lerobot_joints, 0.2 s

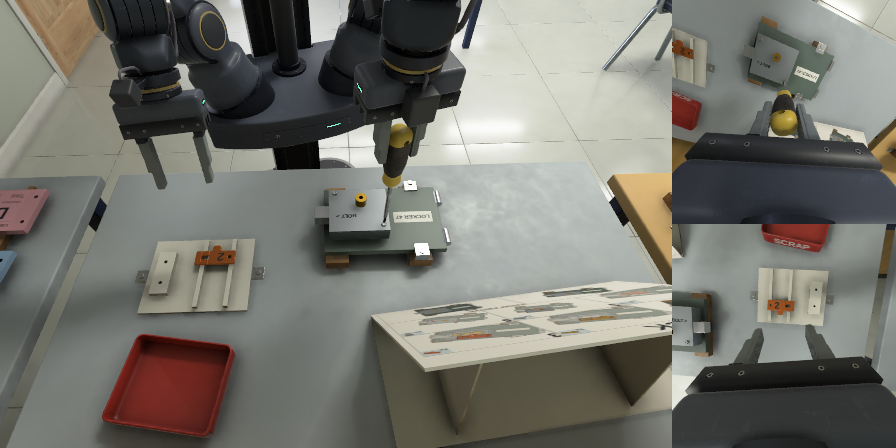R joints 38 4 46 118 141 -45 35, 430 -246 162, 38 -4 -93, -12 -99 0, 60. L joints -28 43 -4 56 -15 91 27, 539 48 236, -3 0 -100, -1 100 0, 33. Torso joints 421. Base. Camera 870 -126 582, -56 15 -82, 28 96 -2
{"right_j1.pos": 37.8, "right_j2.pos": 4.1, "right_j3.pos": 45.5, "right_j4.pos": 117.8, "right_j5.pos": 140.7, "right_j6.pos": -45.2, "right_j7.pos": 34.6, "right_grip.pos": 55, "left_j1.pos": -27.8, "left_j2.pos": 42.8, "left_j3.pos": -3.8, "left_j4.pos": 56.2, "left_j5.pos": -14.9, "left_j6.pos": 91.1, "left_j7.pos": 26.9, "left_grip.pos": 30, "t1.pos": 421.3, "forward.pos": 0.0, "left.pos": 0.0, "turn_left.pos": 0.0}

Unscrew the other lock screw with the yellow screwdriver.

{"right_j1.pos": 37.8, "right_j2.pos": 4.1, "right_j3.pos": 45.5, "right_j4.pos": 117.8, "right_j5.pos": 140.6, "right_j6.pos": -45.2, "right_j7.pos": 34.7, "right_grip.pos": 55, "left_j1.pos": -25.5, "left_j2.pos": 43.0, "left_j3.pos": 2.1, "left_j4.pos": 56.2, "left_j5.pos": -19.3, "left_j6.pos": 92.0, "left_j7.pos": -1.5, "left_grip.pos": 21, "t1.pos": 421.3, "forward.pos": 0.1, "left.pos": -0.2, "turn_left.pos": 0.0}
